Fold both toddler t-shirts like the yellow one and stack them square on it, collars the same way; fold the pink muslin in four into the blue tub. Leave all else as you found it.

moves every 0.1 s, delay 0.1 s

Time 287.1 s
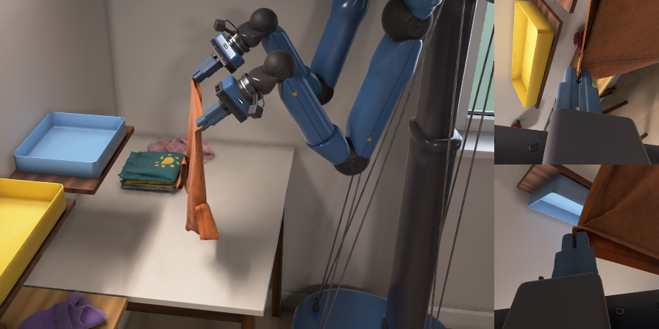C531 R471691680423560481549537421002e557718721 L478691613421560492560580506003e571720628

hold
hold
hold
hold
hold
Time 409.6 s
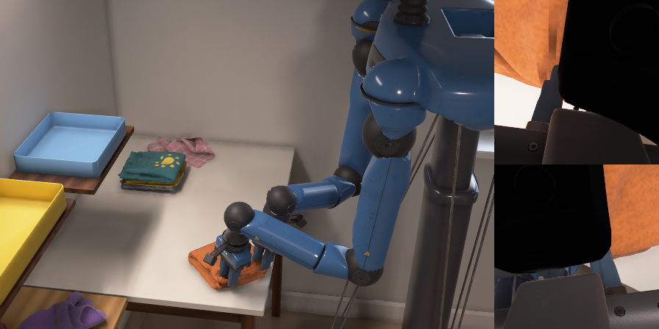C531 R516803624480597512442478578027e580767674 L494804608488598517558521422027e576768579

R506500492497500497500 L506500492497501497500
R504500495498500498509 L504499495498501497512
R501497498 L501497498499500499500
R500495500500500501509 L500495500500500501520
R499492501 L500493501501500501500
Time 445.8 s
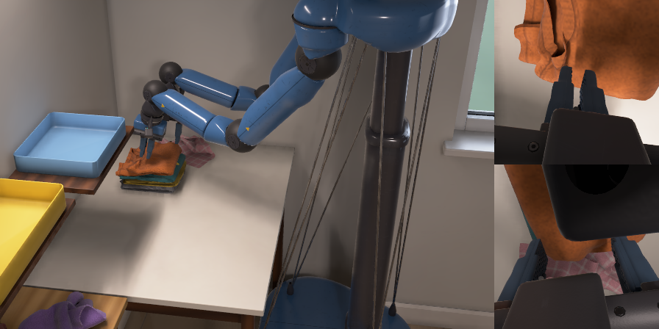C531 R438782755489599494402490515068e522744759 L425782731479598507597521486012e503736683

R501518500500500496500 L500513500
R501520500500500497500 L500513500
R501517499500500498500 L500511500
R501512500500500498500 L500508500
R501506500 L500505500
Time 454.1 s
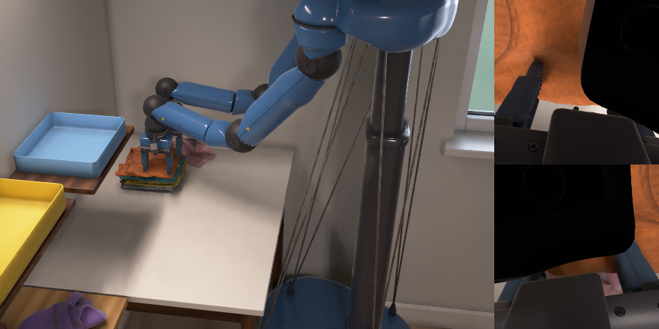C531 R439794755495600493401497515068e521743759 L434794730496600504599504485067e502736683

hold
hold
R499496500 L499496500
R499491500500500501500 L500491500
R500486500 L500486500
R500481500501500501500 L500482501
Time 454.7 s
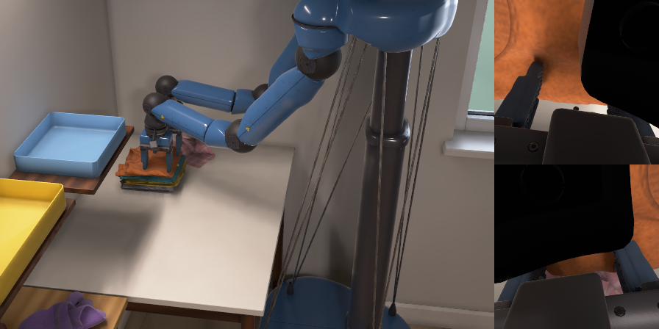C531 R439791755495600493401496515068e521743759 L434792730496600504599504485068e503736683

R500479500 L500478501
R500478500500500501500 L500477500500500501500
R499477500501500504500 L500477500500500504500
R497476500501500507500 L499476500501500507500
R497474500501500509500 L499474500501500509500
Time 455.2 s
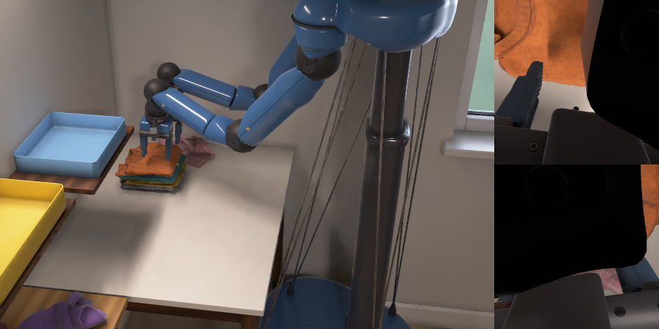C531 R438779756490599495402490515068e521743759 L433779730492600505599509485068e503736683

R498474501502500509500 L499474500501500509500
R498478501501500507500 L500479500501500507500
R498484500501500505500 L499484500501500505500
R498491500 L499491501
hold
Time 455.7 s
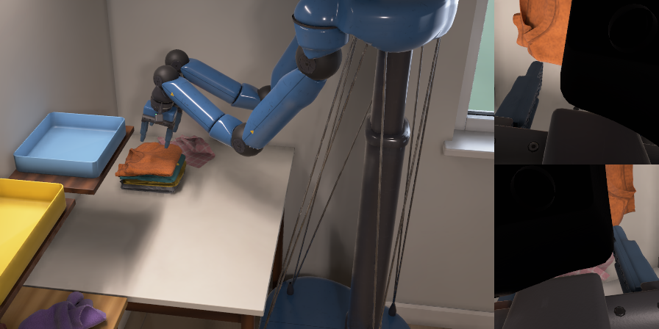C531 R437768756476597497404477514068e523745759 L433768730479597507596522486068e506739683

hold
hold
hold
hold
L501500499
hold
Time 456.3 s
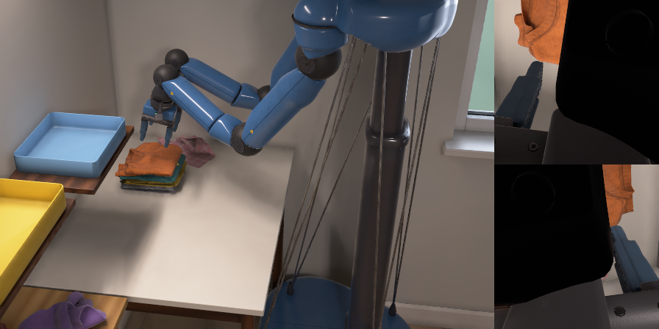C531 R437768756477597497404477514068e523744759 L433768730479598507597522486068e506739683

R501499500
hold
hold
hold
R500498500 L500497500
R500493500e500493500 L500492500e500493500
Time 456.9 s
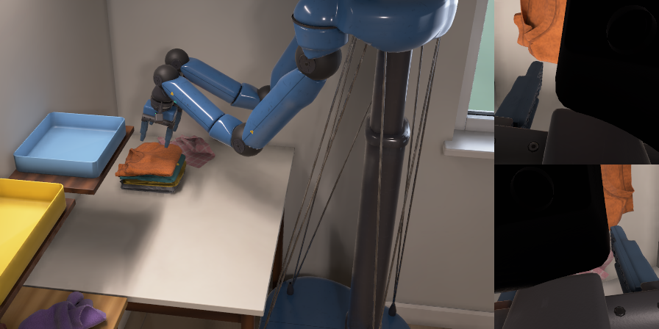C531 R437767756477597497404477514068e523745759 L433768730479598507597522486068e506739683

R500485500e500484500 L500485500e501484500
R500479499e500479500 L501479500e500479500
R501474499e498478500 L501474500e499478501
R501475500e498479500 L501475500e499479501
R500479500e500480500 L500479500e500480500
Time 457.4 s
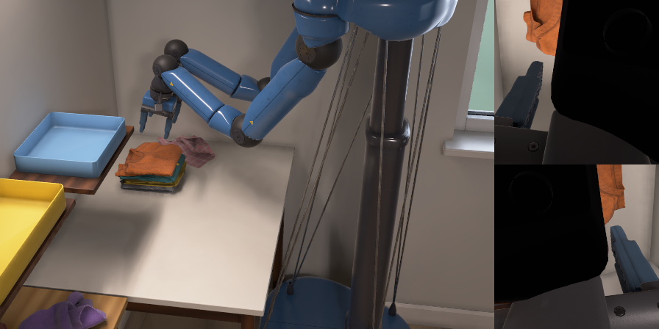C531 R437758756476597497404477514068e522736758 L433758730479598507597522486068e506730683

R500481500e500480500 L500480500e500480500
R500480500e500480500 L500480500e500480500
R500480500e500480500 L500480500e500480500
R501480500e500480500 L500480500e500480500
R501482500e501481500 L500482500e501481500
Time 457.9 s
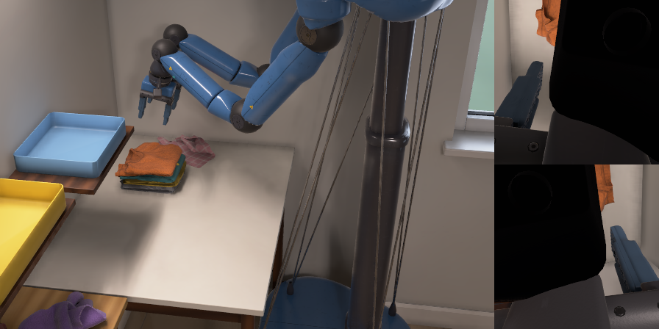C531 R437746756477597497404477514068e522725758 L433747730479598507597522486068e506719683

R500488500e503483500 L500488500e502483499
hold
hold
hold
L500498500
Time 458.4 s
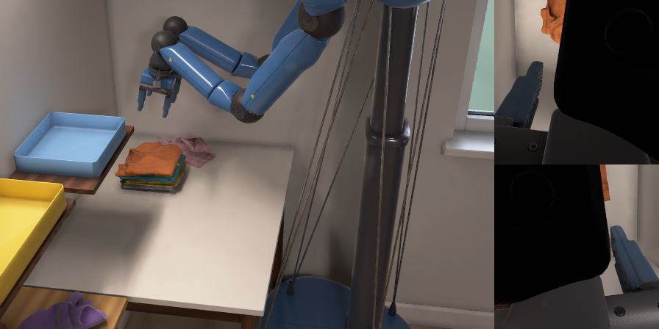C531 R437742756477597497404477514068e523718758 L433742730479598507597522486068e507712683

hold
B499500500
B489500500
B474501501
B461502502
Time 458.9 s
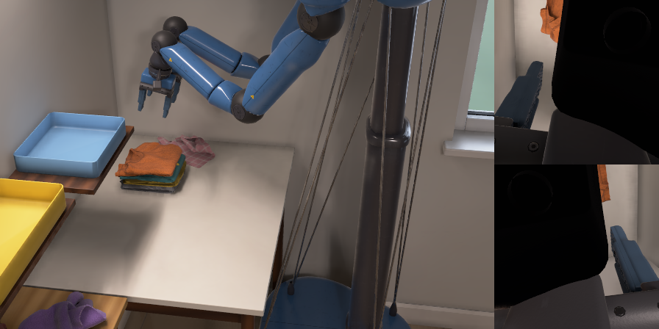C531 R437742756477597497404478514068e525718758 L434742730479598507597522486068e508712682

B454502501
R508494498 B454502501
B463502501
B478501501
hold
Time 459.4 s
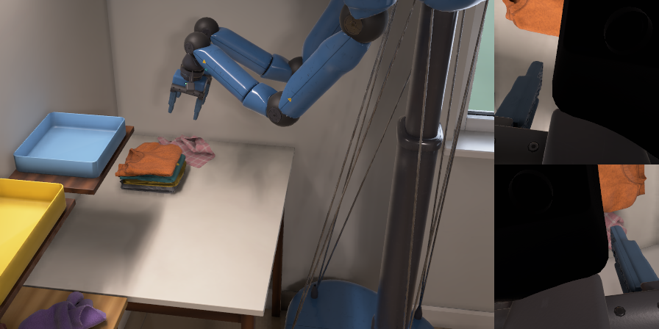C531 R464740749475597497404476514068e549718753 L461740723478597507596523486068e533712677

hold
hold
hold
hold
hold
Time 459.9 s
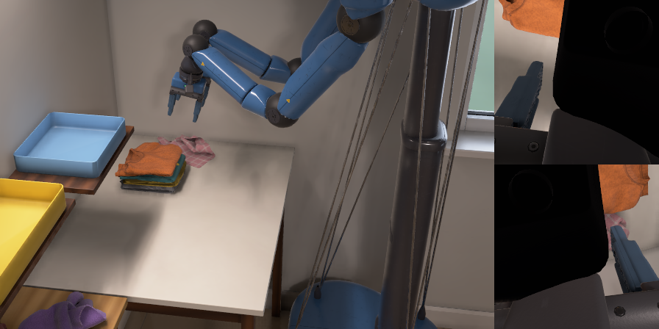C531 R460742750477597497403478514068e548718753 L456742724479598506597521486068e532712677

hold
hold
hold
hold
R503501499499504500500 L500501499 B500500500
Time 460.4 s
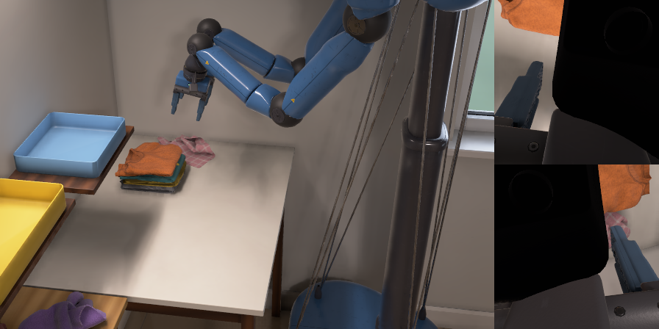C531 R462741750477597497404477514068e548718753 L459741724479598507597522486068e532712677

R509500497498509501496 L502502497500501500497
R512501495497513502500 L502504496499501499500
R513503494496515502494 L500506496
R511505494496516502500 L498507496499501499500
R511506495496517502494 L497508496499501498494
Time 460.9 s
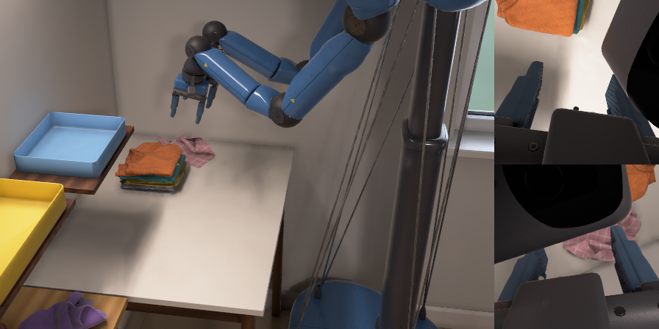C531 R466742748474596497408476532066e553721753 L459743723480598506597521485066e532713677

R511506495496517501500 L498508496499501498500
R512504495496517501500 L499507496
R513504495496517502500 L500506496500501499500
R514504494496516502495 L500506496499502499495
R513504495496516502500 L500507496499502499500
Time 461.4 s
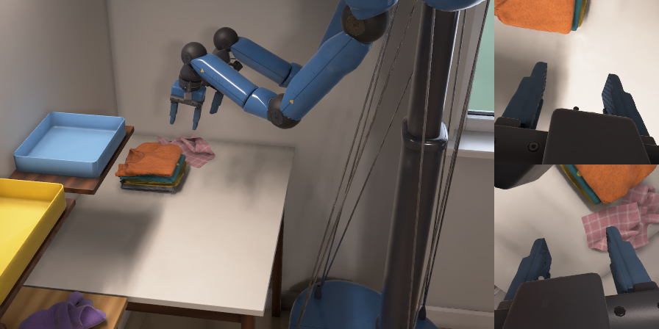C531 R473745745470595499425477562060e562724752 L457748720483598505597518483060e532713676

R512504495496517502500 L499507496499501499500
R512505495495517502500 L498507496499501499500
R512505495495517502496 L498507496499501499495
R512504495496516501500 L499507496499501498500
R512504495496516501497 L499507496
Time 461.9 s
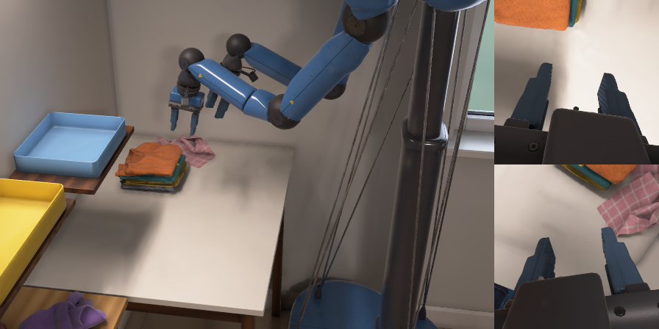C531 R480748742466594501450481585051e571727751 L457752718485599503597515480050e531713675

R512504495496517502500 L499507496499501499500
R513505495496517502500 L499507495499501499496
R513505495496517502500 L499506496499501499500
R512505495496516502496 L499507496499501499500
R510503496497513501500 L499506497500501499500
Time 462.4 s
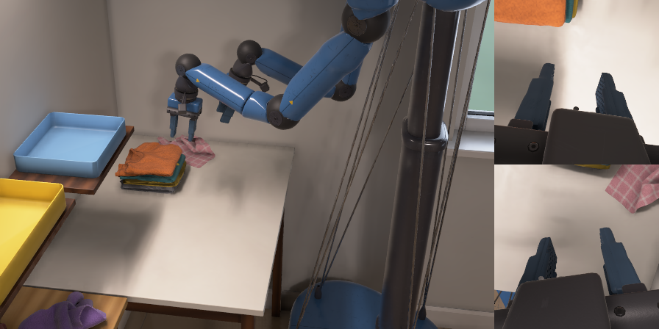C531 R487750740464593505481487597048e579728751 L456756716488599502597512478046e530713674

R507502497498510501500 L499504498500501499500
R504502498498505500500 L500502498
L500500499
R500500501500500500500
hold
